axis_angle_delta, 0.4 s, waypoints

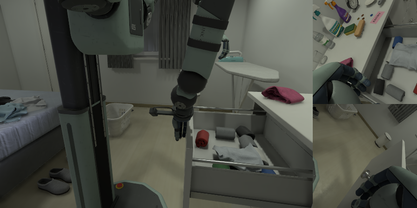R 282 -54 762, -2 0 -100, -4 100 0, 6, tips 13 30 105, 17 49 105, 4 49 105, -10 49 102. L 416 226 1025, -21 -1 -98, -89 41 18, 33, tips 12 -17 105, 17 -62 105, 3 -62 106, -10 -62 102. Base. Camera 320 -607 1066, -19 93 -32, 98 20 0

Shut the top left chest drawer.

right position: 7.3 0.0 0.1; rotation: 0.03 -1.00 -0.04 13.7; gripper: 0.6; thumb: 0.0 0.0 0.0; index: 0.0 0.0 0.0; middle: 0.0 0.0 0.0; ring: 0.0 0.0 0.0
left position: 0.1 0.0 0.0; gripper: 3.2; thumb: 0.0 0.0 0.0; index: 0.0 0.0 0.0; middle: 0.0 -0.1 0.0; ring: 0.0 0.0 0.0
base: 0.0 0.0 0.0
